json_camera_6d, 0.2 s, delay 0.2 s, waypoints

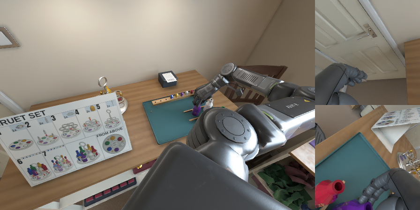R 241 -7 698, -10 55 83, -91 30 -30, 13, tips 15 31 124, 24 58 125, 7 60 125, -10 40 63, -21 39 57. L -582 33 150, -2 68 73, 81 44 -39, 96, tips 15 12 123, 21 -106 124, 4 -106 125, -13 -107 122, -28 -104 102. Base. Head -54 46. Camera 603, 2 -68 -73
{"right": {"position": [0.241, -0.007, 0.698], "rotation": [0.411, 0.784, -0.466, -0.906, 0.296, -0.301], "gripper": 0.013, "thumb": [0.015, 0.031, 0.124], "index": [0.024, 0.058, 0.125], "middle": [0.007, 0.060, 0.125], "ring": [-0.010, 0.040, 0.063], "little": [-0.021, 0.039, 0.057]}, "left": {"position": [-0.582, 0.033, 0.150], "rotation": [0.587, -0.585, 0.559, 0.809, 0.440, -0.389], "gripper": 0.096, "thumb": [0.015, 0.012, 0.123], "index": [0.021, -0.106, 0.124], "middle": [0.004, -0.106, 0.125], "ring": [-0.013, -0.107, 0.122], "little": [-0.028, -0.104, 0.102]}, "base": [0.000, 0.000, 0.000], "head": [-0.943, 0.807]}

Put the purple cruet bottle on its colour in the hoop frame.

{"right": {"position": [0.212, -0.021, 0.683], "rotation": [0.411, 0.784, -0.466, -0.906, 0.296, -0.301], "gripper": 0.000, "thumb": [0.016, 0.040, 0.122], "index": [0.023, 0.055, 0.124], "middle": [0.006, 0.054, 0.123], "ring": [-0.010, 0.040, 0.058], "little": [-0.021, 0.040, 0.054]}, "left": {"position": [-0.582, 0.033, 0.150], "rotation": [0.587, -0.586, 0.559, 0.809, 0.441, -0.388], "gripper": 0.096, "thumb": [0.015, 0.012, 0.123], "index": [0.021, -0.106, 0.124], "middle": [0.004, -0.106, 0.125], "ring": [-0.013, -0.107, 0.122], "little": [-0.028, -0.104, 0.102]}, "base": [0.000, 0.000, 0.000], "head": [-0.940, 0.807]}
